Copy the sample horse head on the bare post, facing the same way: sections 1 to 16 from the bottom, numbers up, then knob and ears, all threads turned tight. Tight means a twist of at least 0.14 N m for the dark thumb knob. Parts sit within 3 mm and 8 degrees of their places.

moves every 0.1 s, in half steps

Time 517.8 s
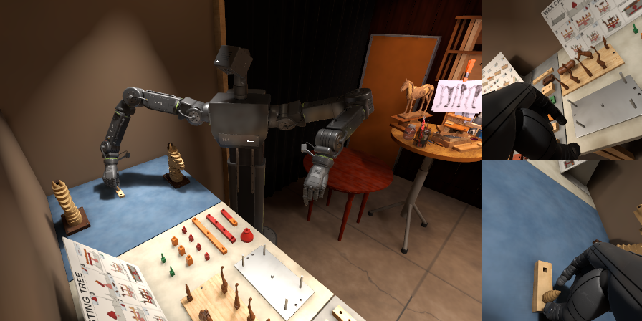C531 R339692512500600500515500401014t513521604i513558605m505537562r492534556l482533550e372588553 L553635414500600499554501584015t513480604i512441605m505464562r492466555l482467550e614579490

hold
R503510501498502501500
hold
hold
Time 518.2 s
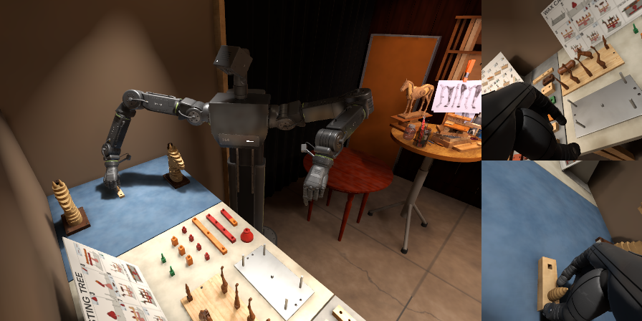C531 R339694512500600500515500401014t513520605i513558605m505537562r492534556l482533550e372591553 L553635414500600499554500584015t513480604i512441605m505464562r492466555l482467550e614579490

R501498502500500500500
hold
hold
R503496503t500502500i500499501
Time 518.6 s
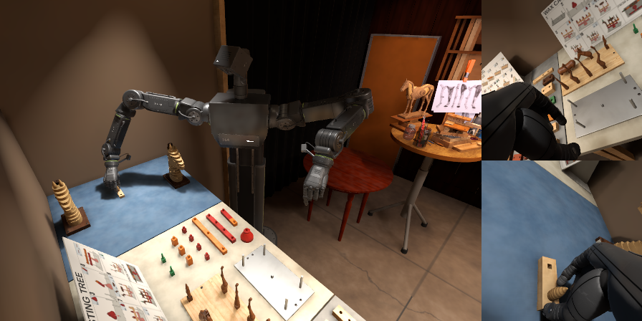C531 R339694512500600500515500401014t513520605i513558605m505537562r492534556l482533550e372591553 L553635414500600499554500584015t513480604i512441605m505464562r492466555l482467550e614579490

Rt500505499i500498500
Rt500509498i500494499m500500498r500500498l500500498
R501496502t500505500i500496500m500500501r500501500l501500500
Ri500496500m500500501r500500501
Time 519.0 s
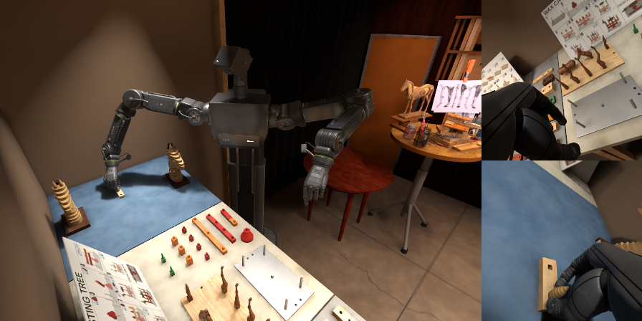C531 R339694512500600500515500401005t513527604i513554605m505536562r492534555l482533549e372590553 L553635414500600499554501584015t513480604i512441605m505464562r492466555l482467550e614579490

Rt500501501i500497501r500500501l500500501
Rt500503500i500495500
Rt500505500i500495500
Rt500503499i500497499
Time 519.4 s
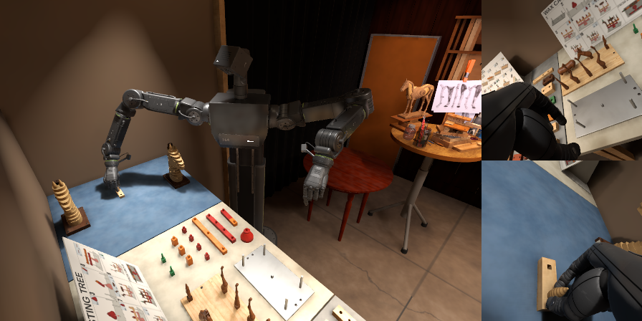C531 R339693512500600500515500401003t513528605i513551606m505537563r492534556l482533550e372590553 L553635414500600499554500584015t513480604i512441605m505464562r492466555l482467550e614579490

Rt500507497i501493497m500500498r500500498l500500498
Ri501492497m500500497l501500498
Rt501509498i502491498r500500497
Ri501492498m500500497l501500498
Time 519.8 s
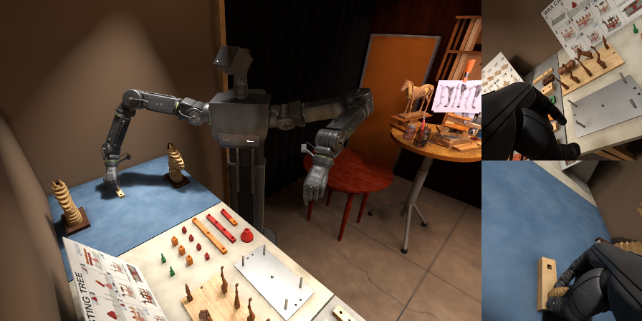C531 R339693512500600500515500401002t513528604i513550606m505537560r492534553l483533548e372590553 L553635414500600499554500584015t513480604i512441605m505464562r492466555l482467550e614579490

Rm500500497r500500498
Rr500500498l500500498
hold
Rm500500497r500500498l500500498
hold
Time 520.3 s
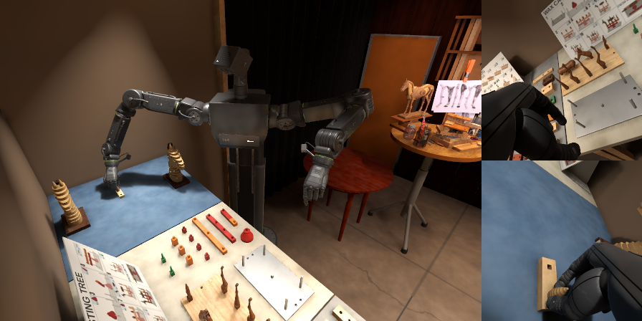C531 R339693512500600500515500401002t513529605i513550606m505537557r492534551l482533546e372590553 L553635414500600499554500584015t513480604i512441605m505464562r492466555l482467550e614579490

hold
hold
Rr500501499l500501499
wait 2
R502496504
R502494504m500501499r499501499l500501500
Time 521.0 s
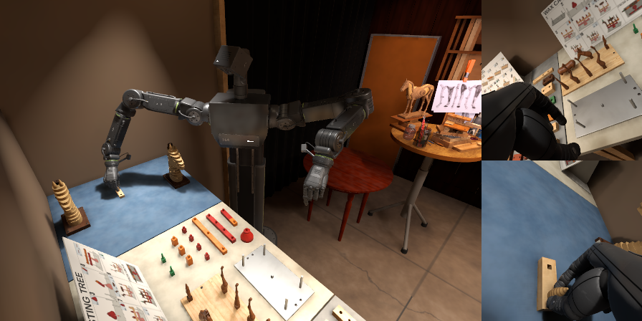C531 R339693512500600500515500401002t513529605i513550606m506537555r492534549l482534544e372590553 L553635414500600499554500584015t513480604i512441605m505464562r492466555l482467550e614579490

R502490504
R502486504
R501482502
R501476502
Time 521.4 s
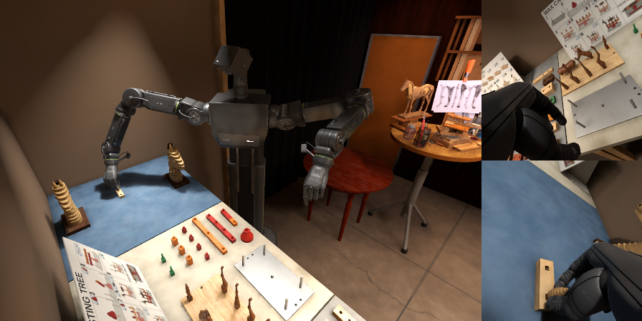C531 R339691512500600500515500401003t513529605i513550606m506538554r491535548l482535544e372589553 L553635414500600499554500584015t513480604i512441605m505464562r492466555l482467550e614579490

R503470501
R503464501
R503460501
R501460502
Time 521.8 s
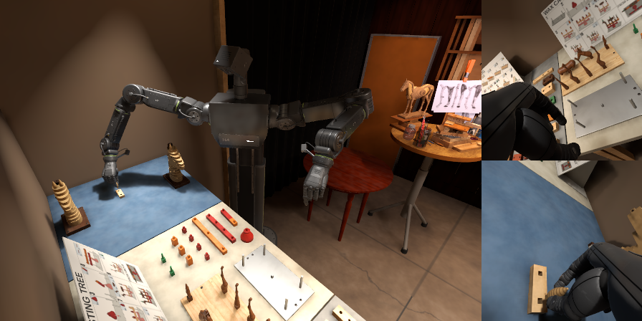C531 R339686512500600500515500401003t513529605i513550606m506538554r491535548l482535544e373584553 L553635414500600499554500584015t513480604i512441605m505464562r492466555l482467550e614579490

R501466502
R501476502
hold
hold
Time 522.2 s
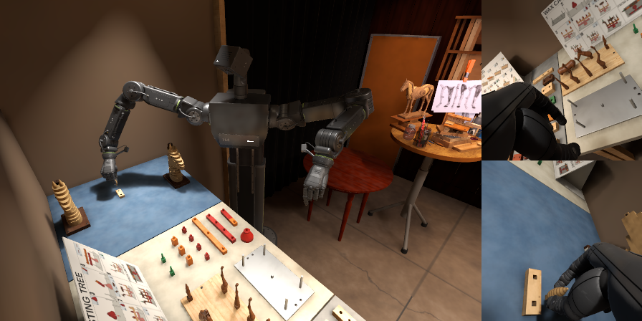C531 R339682512500600500515500401003t513529605i513550606m506538554r491535548l482535544e374581553 L553635414500600499554500584015t513480604i512441605m505464562r492466555l482467550e614579490

R501496502
hold
hold
R503498503
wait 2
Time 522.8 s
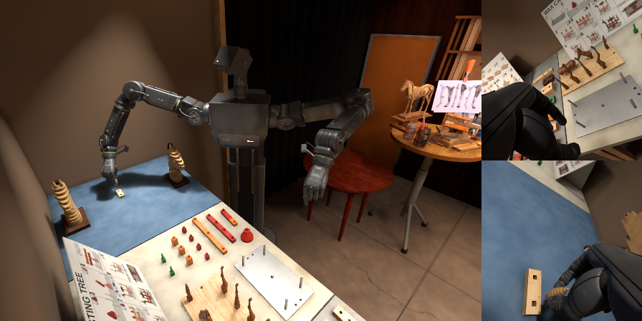C531 R339682512500600500515500401003t513529605i513550606m506538554r491535548l482535544e374580553 L553635414500600499554500584015t513480604i512441605m505464562r492466555l482467550e614579490

R501476502 L525498518500496500500
R501458502 L550498535500490500500
R503458501 L584498559500484500500
L606502574500480500500
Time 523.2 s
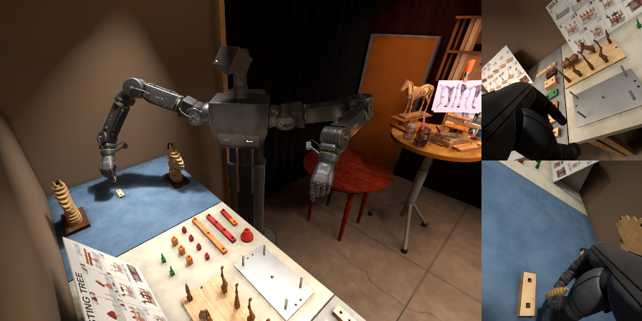C531 R339677512500600500515500401003t513529605i513550606m506538554r491535548l482535544e376577553 L562634420500600499549501587015t513480604i512441605m505464562r492466555l482467550e619586497

R505488502 L608522578500480500500e543738584
L598550571502482499500e511730576
L584584559504482498500e494670583
L573606549504484498500e491608591
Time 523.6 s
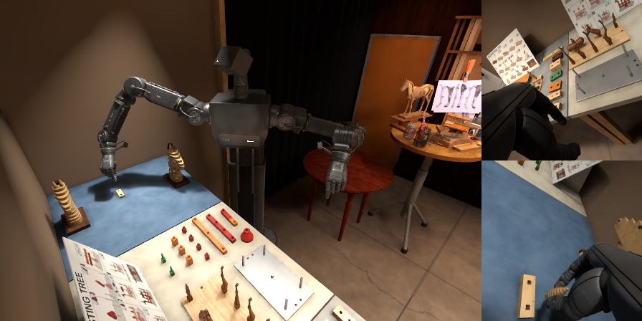C531 R339676512500600500515500401003t513529605i513550606m506538554r491535548l482535544e376576552 L577643430499600499540502592015t513480604i512441605m505464562r492466555l482467550e624622510

L551608537e495556579
L533592525501494497500e498524555
L516560513e500508530
Le499506513
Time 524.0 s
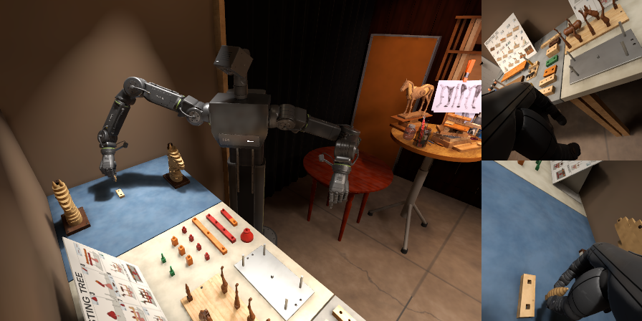C531 R339676512500600500515500401003t513529605i513550606m506538554r491535548l482535544e376576552 L582657434499600499537501593015t513480604i512441605m505464562r492466555l482467550e623630521

hold
hold
hold
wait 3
R499500503 L504500500
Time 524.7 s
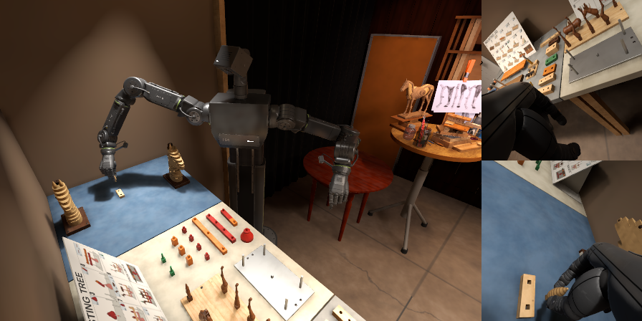C531 R339676512500600500515500401003t513529605i513550606m506538554r491535548l482535544e376576552 L582658434500600500537500593015t513480604i512441605m505464562r492466555l482467550e623630521

hold
hold
hold
hold
R501494502 L501496502
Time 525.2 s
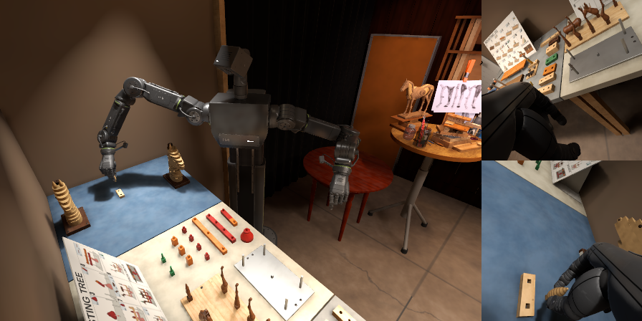C531 R339676512500600500515500401003t513529605i513550606m506538554r491535548l482535544e376576552 L582658434500600500537500593015t513480604i512441605m505464562r492466555l482467550e623630521

R501486502e500488500 L501488502e502486499
R501472502e500474500 L501474502e502470499
R501458502e500460500 L501458502e502456499
R501444502e502446499 L501444502e501450497
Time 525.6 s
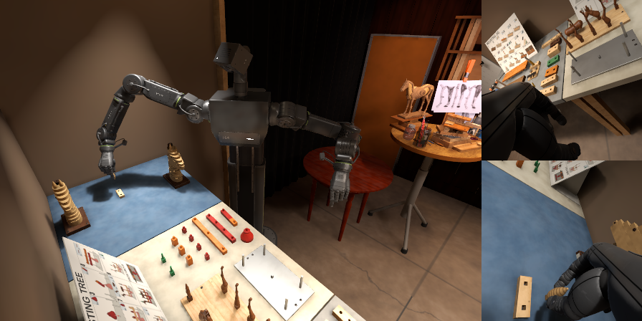C531 R339672512500600500515500401003t513529605i513550606m506538554r491535548l482535544e376573552 L582653434500600500537500593015t513480604i512441605m505464562r492466555l482467550e623627521

R501436502e503440501 L501436502e501446497
R503438501e502440499 L501438502e499444498
R503438501e500440500 L501440502e499442498
R503442501e500442500 L501442502e500442500
